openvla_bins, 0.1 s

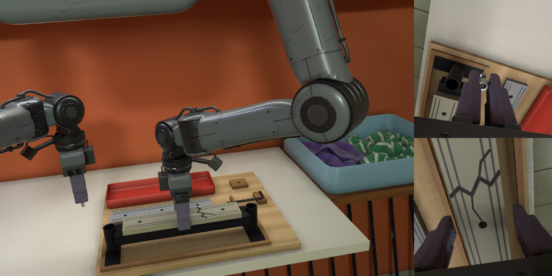R -59 184 925, 6 93 35, 18 34 -92, 72. L -294 134 904, 7 93 35, -31 -31 90, 12. Base. Camera 590, -6 -93 -36

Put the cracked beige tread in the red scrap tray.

128 128 128 129 128 127 87 128 128 128 128 128 128 0 128 128 128
